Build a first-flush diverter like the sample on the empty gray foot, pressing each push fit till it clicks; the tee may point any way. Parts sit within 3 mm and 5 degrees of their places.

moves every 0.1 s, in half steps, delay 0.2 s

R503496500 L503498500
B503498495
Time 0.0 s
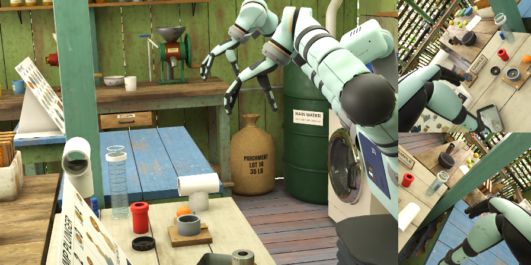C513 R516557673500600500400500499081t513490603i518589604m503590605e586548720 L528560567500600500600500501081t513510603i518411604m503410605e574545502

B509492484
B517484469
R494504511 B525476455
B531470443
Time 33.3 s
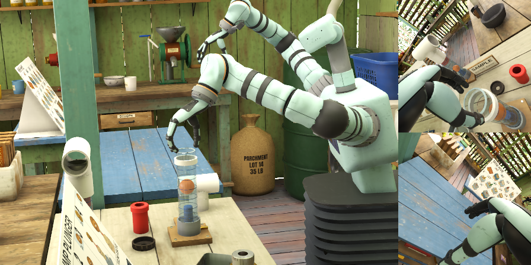C513 R513557779500600500400500502081t513490603i518589604m503590605e585548823 L489587595500600500584500554059t513497605i518425606m504426605e575571583

hold
hold
hold
hold
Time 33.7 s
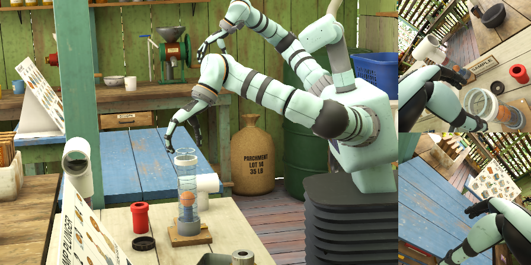C513 R513557779500600500400500502081t513490603i518589604m503590605e585548823 L489587595500600500584500554068t512501605i518420605m504421605e575571583

hold
L503490502
L503478502
L498474506500498500500
L493476512500496500500
L485492523500492500500
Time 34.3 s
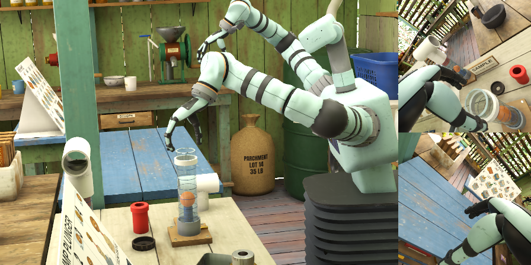C513 R513557779500600500400500502081t513490603i518589604m503590605e585548823 L489585595500600500584500555068t513501605i518420605m504421605e573570584

L476518535500486500500
L468542541500480500500
L463560545500476500500
L457570543500474500500
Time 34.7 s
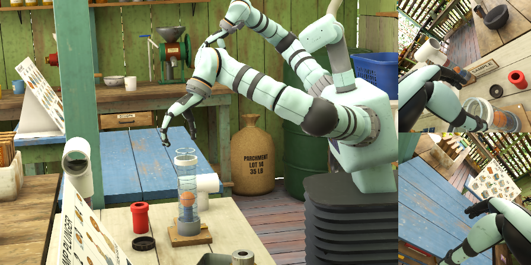C513 R513557779500600500400500502081t513490603i518589604m503590605e585548823 L484588602500600500577500563068t513501605i518420605m504421605e566571589

L451574531499474502500
L448574518499474502500
L444572508500472500500
L443568499500474500500
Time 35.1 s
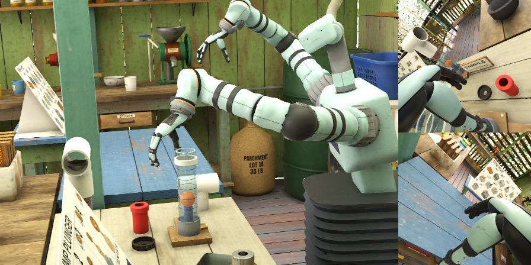C513 R513557779500600500400500502081t513490603i518589604m503590605e585548823 L474603609500600500565500576068t513501605i518420605m504421605e554577597

L445564496499478502500
L455554493498484503500
L469536494499490502500
L485518496
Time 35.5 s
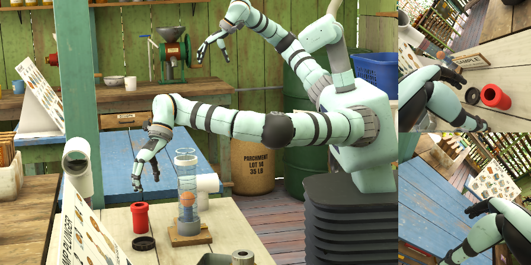C513 R513557779500600500400500502081t513490603i518589604m503590605e585548823 L461618609501600500550499587068t513501605i518420605m504421605e544584608

L497504498
hold
hold
hold
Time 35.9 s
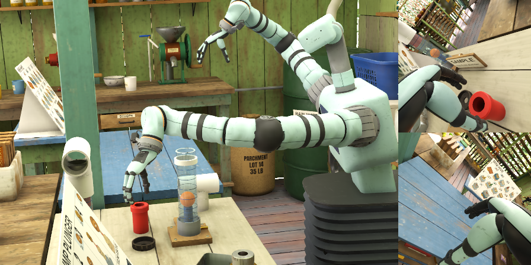C513 R513557779500600500400500502081t513490603i518589604m503590605e585548823 L458622608501600500547500588068t513501605i518420605m504421605e542585611

L503506500t500495500i500505500m500505500
L503516500
L504524498m500505500
L504528498t500496500i500505500m500505500
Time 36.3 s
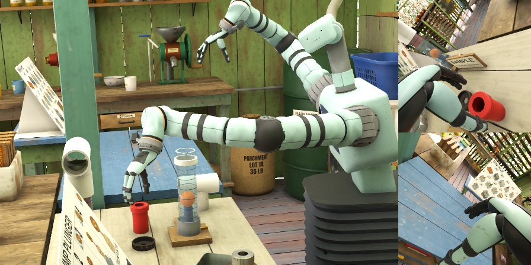C513 R513557779500600500400500502081t513490603i518589604m503590605e585548823 L457624608501600500547500588064t513499605i518423605m504423605e542586611

L503522500t500496500m500505500
L504516501t500496500i500505500m500505500
Lt500496500i500505500m500505500
L503498500t500496500i500505500m500505500
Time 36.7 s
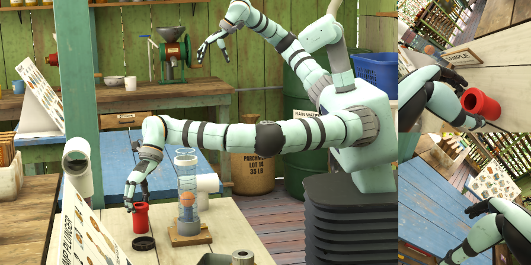C513 R513557779500600500400500502081t513490603i518589604m503590605e585548823 L458630608501600500547500588052t513494605i518429605m504430605e542589610

Lt500496500i500505500m500505500
Lt500496500i500505500m500505500
Lt500496500i500505500m500505500
Lt500499500i500501500m500499500
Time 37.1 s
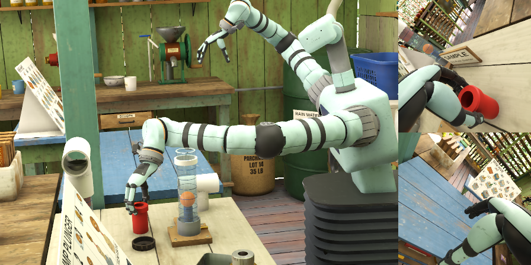C513 R513557779500600500400500502081t513490603i518589604m503590605e585548823 L457630608501600500547500588044t513491605i518434605m504434605e542589610

L504496501t500492499i499504499m500501499
Lt501484498i499508498m500503499
Lt501480497i499512498m500506499
Lm500506499
Lt501480497i500514498m500508499
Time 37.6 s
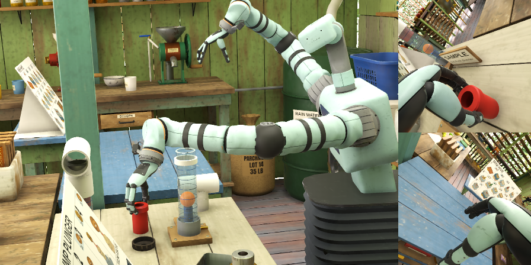C513 R513557779500600500400500502081t513490603i518589604m503590605e585548823 L458630608501600500547500588041t513489604i518435605m504436605e542589610

hold
L504488501e499490504
L504474501t502480496
L503452500500506500500
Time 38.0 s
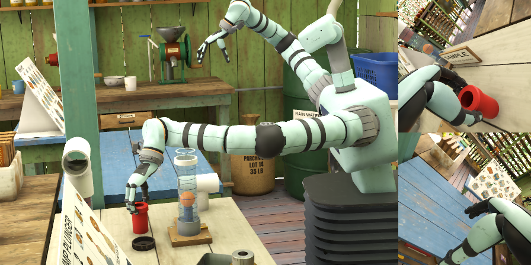C513 R513557779500600500400500502081t513490603i518589604m503590605e585548823 L458630608501600500547500588040t512489605i518436605m503436605e542588610

L504430498502514501500
L508418499500522500500
L508412499500530500500
L510414497500534500500
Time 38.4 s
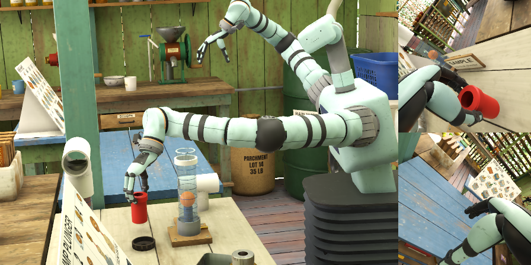C513 R513557779500600500400500502081t513490603i518589604m503590605e585548823 L458616608500600500556500583040t513489604i518436606m503437605e544582608

L511416496500536500500
L514416495500536500500
L516416495500536500500
L522418494502536501500
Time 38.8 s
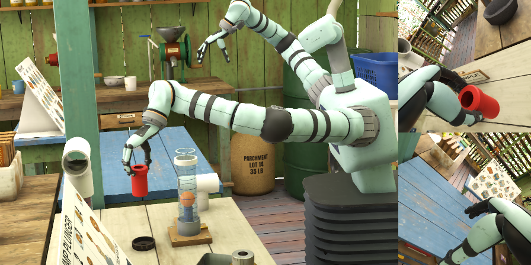C513 R513557779500600500400500502081t513490603i518589604m503590605e585548823 L460598607501600500576500565040t513489604i518436606m503437605e548576605

L527420491502534501500
L534422488500534500500
L541426486500536500500
L549432482500536500500
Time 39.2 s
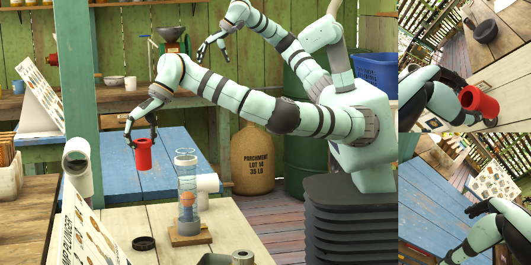C513 R513557779500600500400500502081t513490603i518589604m503590605e585548823 L464583605500600500589500545040t513489604i518436606m503437605e552570602

L560444478500534500500
L567456475500534500500
L573466473500534500500e550494460
L569482475501530498500
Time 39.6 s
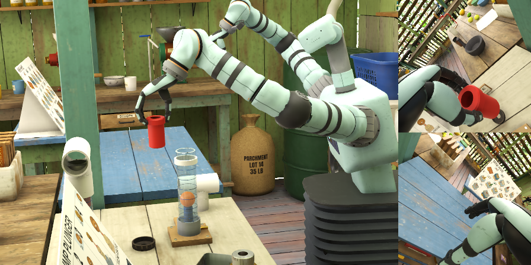C513 R513557779500600500400500502081t513490603i518589604m503590605e585548823 L475569601500600500598500519040t513489604i518436606m503437605e560567595

L557500478501520498500
L538516486501512498500
L519524495
L506520499
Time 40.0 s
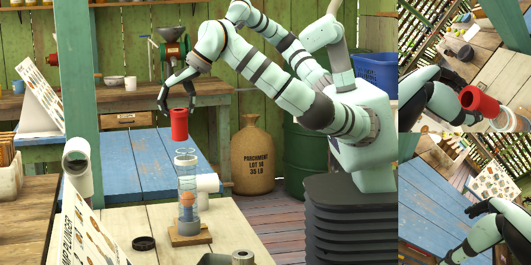C513 R513557779500600500400500502081t513490603i518589604m503590605e585548823 L489568596499600499600501498040t513489604i518436606m503437605e571568587

hold
hold
hold
L503502500
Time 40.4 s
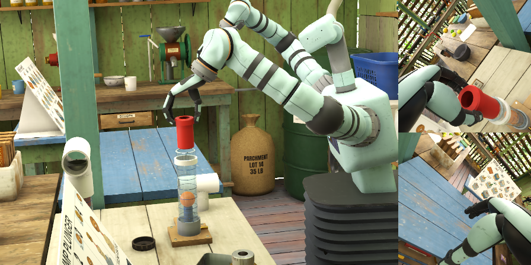C513 R513557779500600500400500502081t513490603i518589604m503590605e585548823 L490571595500600500600500498040t513489604i518436606m503437605e573569585

L500510500
L502514501
L503518502
L503524502
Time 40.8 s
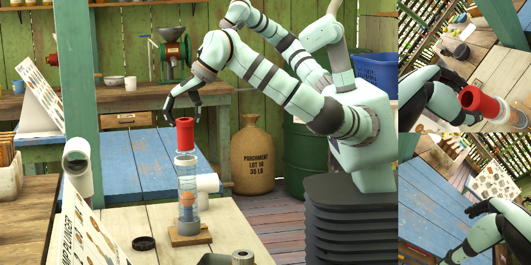C513 R513557779500600500400500502081t513490603i518589604m503590605e585548823 L490573595500600500600500498040t513489604i518436606m503437605e573570585

L503530502
L504536501
L504536501
L503528502
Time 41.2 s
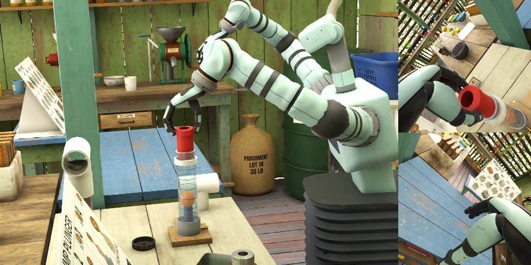C513 R513557779500600500400500502081t513490603i518589604m503590605e585548823 L490580595500600500600500498040t513488604i518436606m503436605e577572582

L503520502
L504514501
L504508501
L503502502
